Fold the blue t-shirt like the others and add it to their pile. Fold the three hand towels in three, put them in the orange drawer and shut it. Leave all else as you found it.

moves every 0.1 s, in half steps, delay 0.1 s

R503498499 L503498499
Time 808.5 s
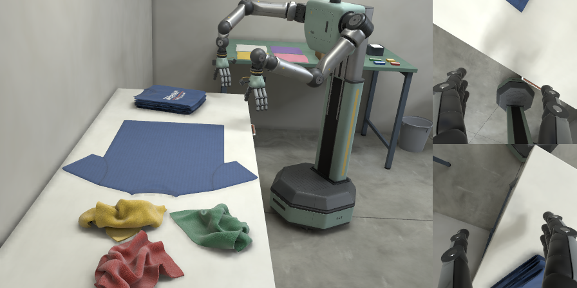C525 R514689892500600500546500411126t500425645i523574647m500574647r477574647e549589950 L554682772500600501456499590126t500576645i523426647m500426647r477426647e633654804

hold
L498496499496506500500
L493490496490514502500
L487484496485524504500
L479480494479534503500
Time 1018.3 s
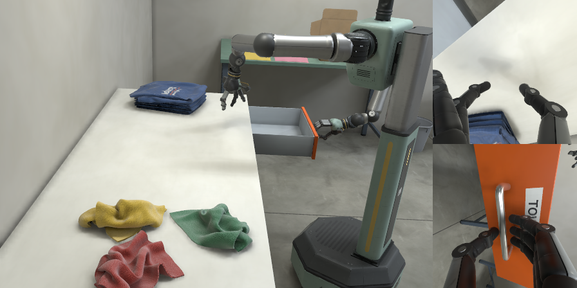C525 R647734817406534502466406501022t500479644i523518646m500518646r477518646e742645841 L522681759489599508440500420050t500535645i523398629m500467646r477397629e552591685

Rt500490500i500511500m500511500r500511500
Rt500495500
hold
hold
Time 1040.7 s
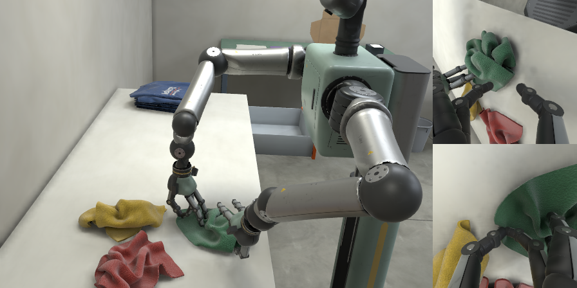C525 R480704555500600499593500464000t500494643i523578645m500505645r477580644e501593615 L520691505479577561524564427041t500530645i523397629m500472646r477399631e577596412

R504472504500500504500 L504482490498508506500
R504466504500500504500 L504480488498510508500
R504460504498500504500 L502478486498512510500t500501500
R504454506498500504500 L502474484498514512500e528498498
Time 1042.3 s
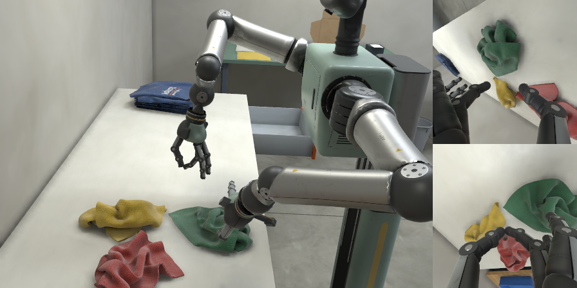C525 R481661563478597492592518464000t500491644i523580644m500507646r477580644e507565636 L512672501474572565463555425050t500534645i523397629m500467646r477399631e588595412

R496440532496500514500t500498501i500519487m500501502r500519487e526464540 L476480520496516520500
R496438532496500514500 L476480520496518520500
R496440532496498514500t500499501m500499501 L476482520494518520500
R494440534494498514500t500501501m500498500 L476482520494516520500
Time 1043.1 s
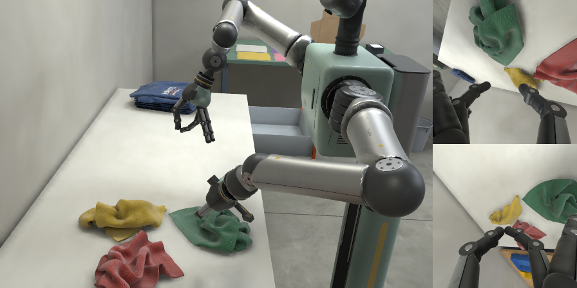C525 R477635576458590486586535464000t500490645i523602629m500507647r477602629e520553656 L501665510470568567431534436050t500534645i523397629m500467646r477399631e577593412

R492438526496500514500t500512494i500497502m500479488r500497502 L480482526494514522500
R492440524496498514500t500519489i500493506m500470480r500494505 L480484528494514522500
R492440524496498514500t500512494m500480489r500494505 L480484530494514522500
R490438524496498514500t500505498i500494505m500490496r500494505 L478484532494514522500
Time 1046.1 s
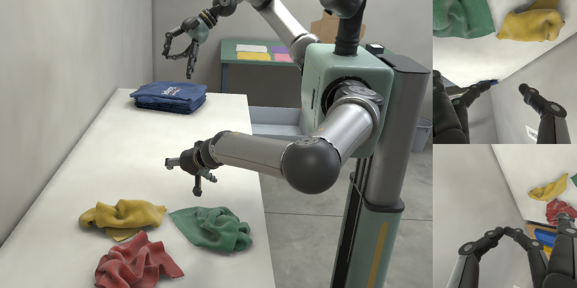C525 R465584595428565475569562463000t500490644i523591638m500505646r477595635e545548679 L480654538461558572408472472050t500534645i523397629m500467646r477399631e544590422

R506514496500502496500t500494500i500504497m500507500r500503497 L504498482
R506522494500504494500t500484501i500509493m500519501r500504497e492494490 L506498470498500500500
R508528492498506492500t500480501i500511492m500523501r500508493 L508496458
R510534490498506490500 L507496450498500498500
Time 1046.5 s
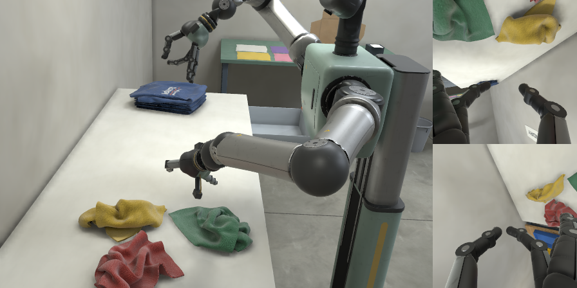C525 R466588593430567477570559460022t500479645i523598633m500518647r477597634e544547677 L481654532461558571408472472050t500534645i523397629m500467646r477399631e550590419

R510540488500506488500 L507494446496502498500
R510548486500508488500 L507494446
R510556484498510486500t500499500i500502498 L507496446498500498500
R512562482498510484500r500504496 L507496446498500498500
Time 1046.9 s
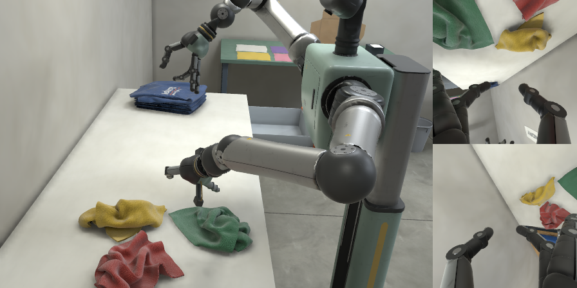C525 R468597591434573480572553456041t500470645i523601631m500528647r477600632e540547675 L482653522462560570408472473050t500534645i523397629m500467646r477399631e558590416

R512562482500510482500e468498468 L507494446496500498500
R514564480500512482500e466498466 L507494446
R514564478498512482500r500503498e464506466 L507494446498500498500
R514566478498510482500e462512466 L507496446496500498500
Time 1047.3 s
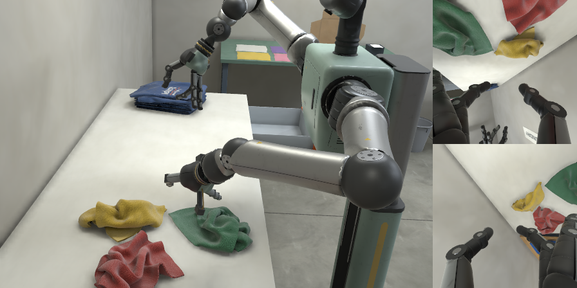C525 R470612586443581484575543450041t500470645i523601631m500528647r477600632e533547668 L483652509462562569407473473050t500534645i523397629m500467646r477399631e568591413

R512564480498510480500r500503497e464514466 L507496446
R512562480498512482500r500501499 L508496452498500498500
R512564480498512482500 L508496456498500498500
R512562480498510482500 L506496468
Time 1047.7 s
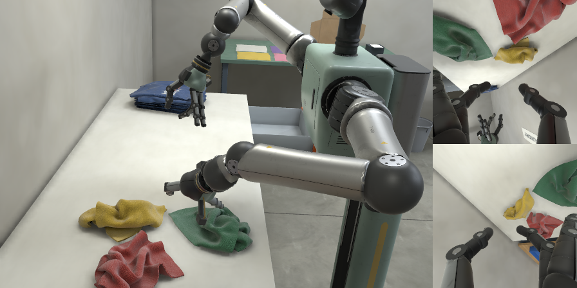C525 R473628581455588488575530442041t500470645i523601631m500528647r477602629e523551659 L484652496463564568407474474050t500534645i523397629m500467646r477399631e578592412

R514562480498510482500 L504496478498500500500
R514560478498512482500 L502496490
R512560478498512482500
R512560478500512482500e470524460
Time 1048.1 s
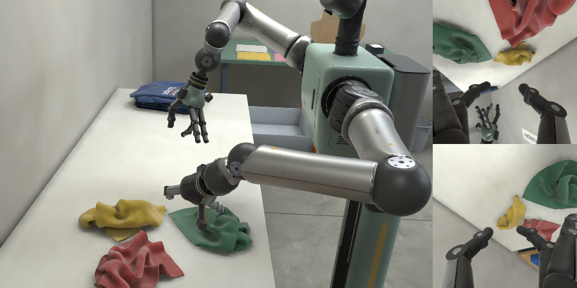C525 R475640576465593489574520436041t500470645i523601631m500528647r477602629e518555654 L484651493463564567407474474050t500534645i523397629m500467646r477399631e580592412

R512558476500514484500e470524456
R510556468500518486500e467528448
R506556464500520486500e467534440
R502554460502520486500e469536438
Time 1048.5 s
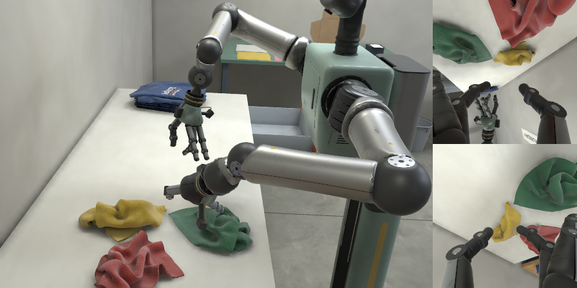C525 R477653570476597493568512427041t500470645i523601631m500528647r477602629e511561644 L484651493463564567407474474050t500534645i523397629m500467646r477399631e580592412

R500554458502520486500e471538434
R498554456500520488500e477534438
R498554458500520488500
R496554462502520488500
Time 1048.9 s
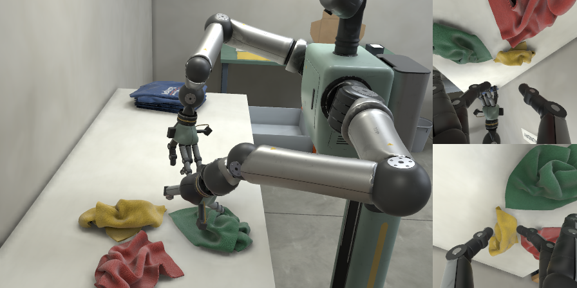C525 R476665560485599497557506418041t500470645i523601631m500528647r477602629e505568631 L484651493463564567407474474050t500534645i523397629m500467646r477399631e580592412

R496554466502518486500
R498556472500518486500
R498556480500520488500
R498556490500516492500
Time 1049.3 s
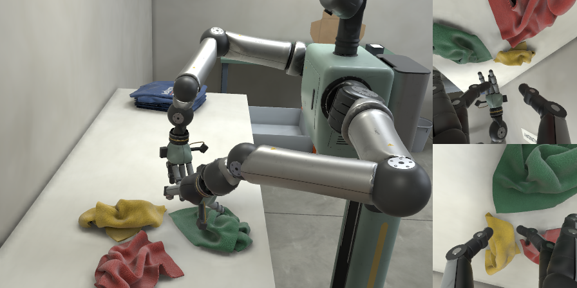C525 R475678553496600500544501410041t500470645i523601631m500528647r477602629e502578619 L484651493463564567407474474050t500534645i523397629m500467646r477399631e580592412

R500552496500510494500
R502550500
R502544502
R502538504
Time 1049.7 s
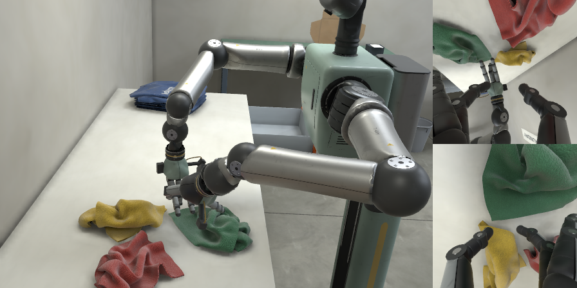C525 R475689552500600500539500408041t500470645i523601631m500528647r477602629e501587614 L484651493463564567407474474050t500534645i523397629m500467646r477399631e580592412

R502532502
R502524502
R502518502
R504510502
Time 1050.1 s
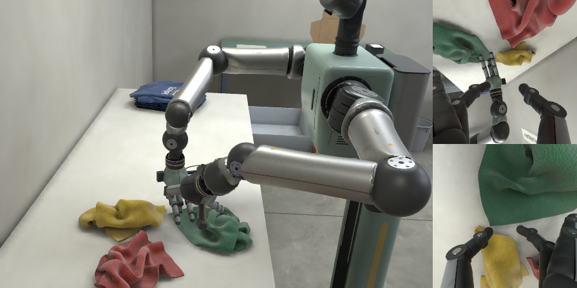C525 R475697552500600500539500408041t500470645i523601631m500528647r477602629e501592613 L484651493463564567407474474050t500534645i523397629m500467646r477399631e580592412

hold
hold
hold
R502504502
R502510502
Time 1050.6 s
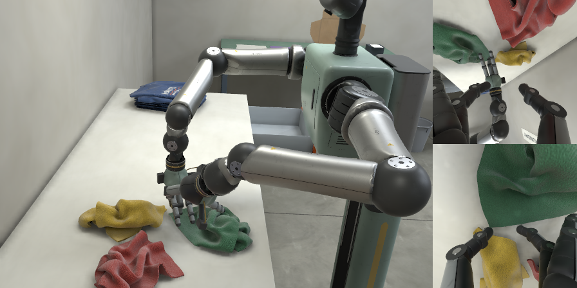C525 R475697552500600500539500408041t500470645i523601631m500528647r477602629e501593613 L484651493463564567407474474050t500534645i523397629m500467646r477399631e580592412

R502516502
R502518502
R504520502e500508488
R504518502
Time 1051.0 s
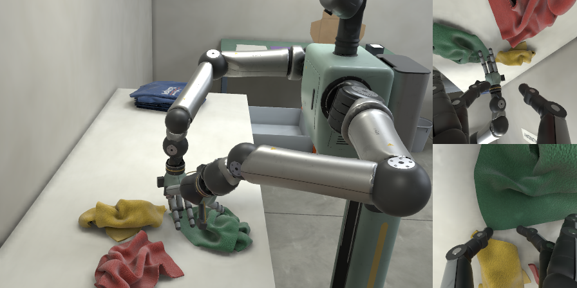C525 R475701552500600500539500408041t500470645i523601631m500528647r477602629e501595612 L484651493463564567407474474050t500534645i523397629m500467646r477399631e580592412

R502514502
R502512502
R502506502
R502504504
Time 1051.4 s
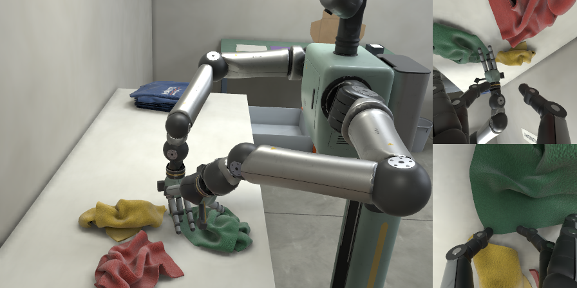C525 R475704552500600500539500408041t500470645i523601631m500528647r477602629e501596611 L484651493463564567407474474050t500534645i523397629m500467646r477399631e580592412

hold
Rm500500499
Rt500502500i500502498m500498500
R502504502t500506500m500495500
R502504500
R504504498
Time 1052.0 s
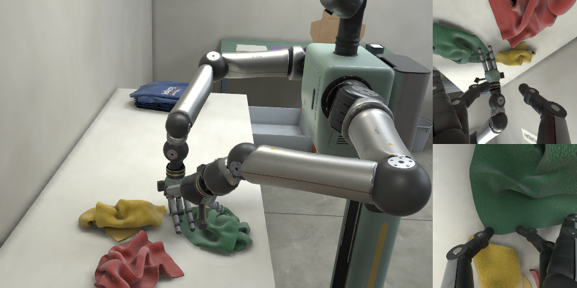C525 R475704552500600500539500408037t500472645i523601631m500526646r477602629e501596611 L484651493463564567407474474050t500534645i523397629m500467646r477399631e580592412

Rt500505500m500496500
R504504500t500505500m500496500
R506504498t500505500m500496500
Rt500505500m500496501
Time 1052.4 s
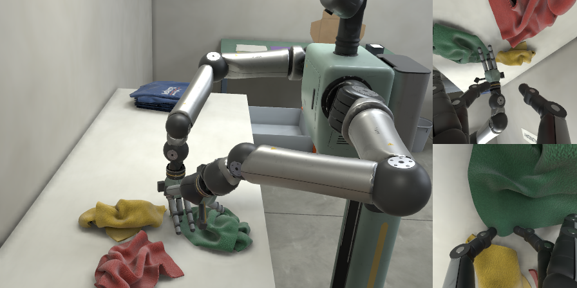C525 R475704551500600500539500408028t500477645i523601631m500522646r477602629e501596611 L484651493463564567407474474050t500534645i523397629m500467646r477399631e580592412

R506504498t500505500m500496501
R506504498t500505500m500496500
R504504498t500505500m500495500
R504504498t500505500m500495500
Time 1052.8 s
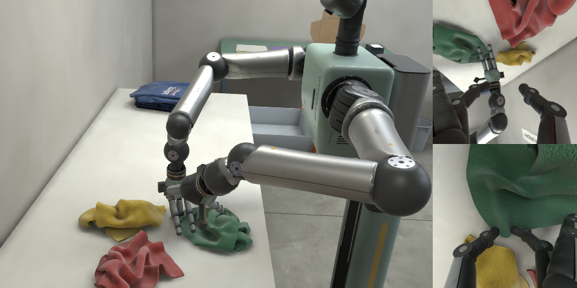C525 R475704550500600500539500408017t500483645i523601631m500517646r477602629e501596610 L484651493463564567407474474050t500534645i523397629m500467646r477399631e580592412

Rt500505500
R506504500t500505500m500496500
R506504498t500505500m500496500
Rt500505500m500495500
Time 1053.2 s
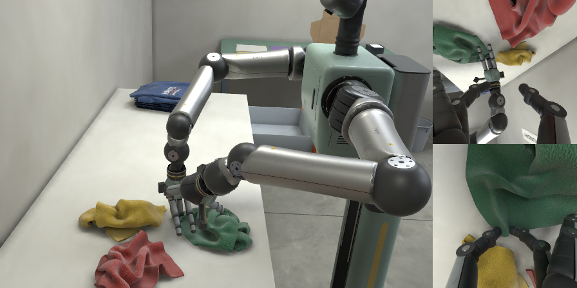C525 R476704549500600500539500408011t500486645i523601631m500514646r477602629e501596609 L484651493463564567407474474050t500534645i523397629m500467646r477399631e580592412

Rt500499500
Rm500495500
Rt500498500m500495500
Rm500495500
Rm500495500
R502504506t500504498i500502498m500493497
Rt500515494i500499500m500479489r500496504
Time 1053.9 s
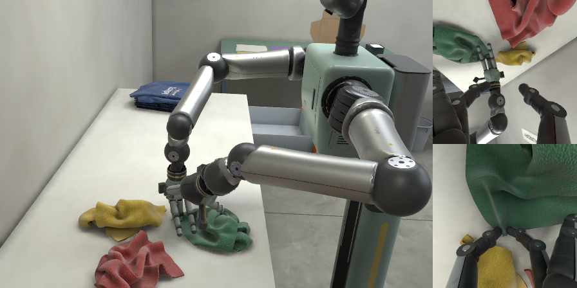C525 R476704549500600500539500408005t500486645i523601631m500509647r477602629e501596609 L484651493463564567407474474050t500534645i523397629m500467646r477399631e580592412

Rt500524488i500496503m500467478r500494505
Rt500527485i500494505m500463474r500494505
Rt500526486i500495504m500464475r500494505
Rt500525486i500496503r500494505
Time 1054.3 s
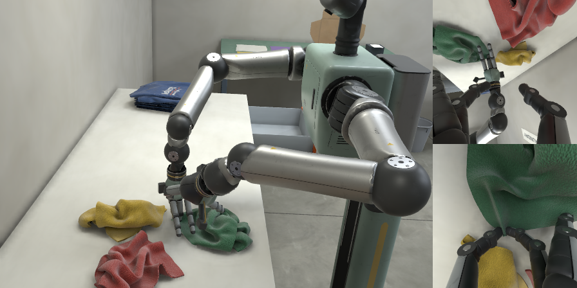C525 R476704549500600500539500408001t500488644i523593637m500507646r477597634e501596609 L484651493463564567407474474050t500534645i523397629m500467646r477399631e580592412

Ri500497502r500493505
Ri500497502
R504496504
R504488504i500498501r500496502
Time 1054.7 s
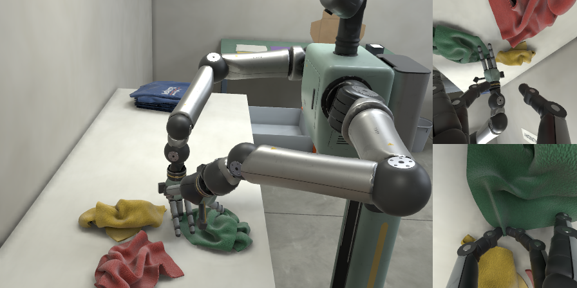C525 R476704549500600500539500408001t500488644i523590640m500507646r477590639e501596609 L484651493463564567407474474050t500534645i523397629m500467646r477399631e580592412

R504480506500500502500i500498501r500495503
R506470506i500498501r500495503
R506464506498500502500i500497502r500495503
R506458508498500502500i500496502
